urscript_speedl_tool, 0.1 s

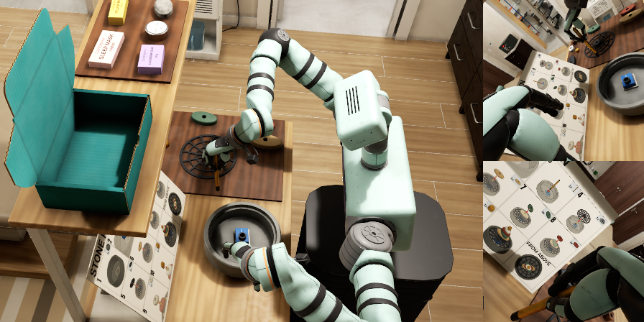R -20 1144 905, -1 100 1, -100 -1 10, 3, tips 13 31 104, 20 43 105, 6 49 105. L 48 1033 540, 0 100 0, 59 0 -81, 81, tips 13 10 103, 18 -89 104, 3 -90 105. Base. Camera 1345, 3 78 63, 100 -4 0

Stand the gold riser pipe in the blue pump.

speedl(in_tool([0.210, -0.128, 0.009, 0.01, -0.01, -0.59]), a=5) # right
rq_move(255) # right
set_thumb([0.000, 0.000, 0.000]) # right
set_index([0.000, 0.000, 0.000]) # right
set_middle([0.000, 0.000, 0.000]) # right
speedl(in_tool([0.000, 0.000, 0.000, 0.00, 0.00, 0.00]), a=5) # left
rq_move(0) # left
set_thumb([0.000, 0.000, 0.000]) # left
set_index([0.000, 0.000, 0.000]) # left
set_middle([0.000, 0.000, 0.000]) # left
set_base([0.000, 0.000, 0.00])
